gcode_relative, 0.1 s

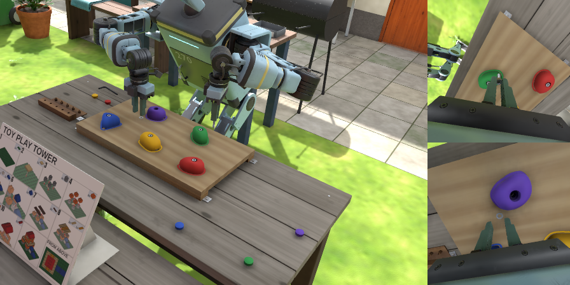R 489 85 871, 0 0 -100, -10 100 0, 26. L 409 389 955, 0 0 -100, 91 42 0, 11. Base. Camera 1433 1190 1684, -66 -52 -54, -66 75 9

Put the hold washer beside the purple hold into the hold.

T1 G91 G1 X-1.2 Y0.4 Z-3.2
T2 G91 G1 X0.0 Y0.0 Z0.0 A0.0 B0.0 C0.0 S8.3
